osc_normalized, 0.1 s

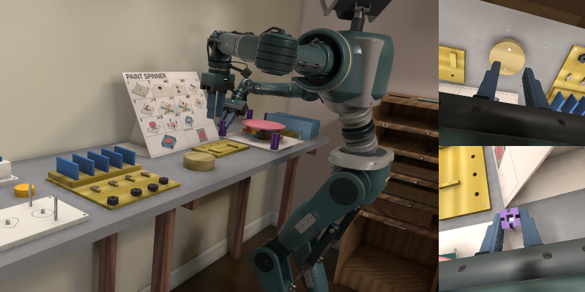R 498 2 59, 0 68 -73, 100 1 0, 24. L 279 382 179, 0 0 -100, -1 100 0, 34. Base. Camera -394 1340 389, 54 -80 -25, -81 -58 10

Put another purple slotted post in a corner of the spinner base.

[0.004, -0.001, 0.012, 0.000, 0.000, 0.000, 0.37, 0.000, 0.000, 0.000, 0.000, 0.000, 0.000, 0.39, 0.000, 0.000, 0.000]
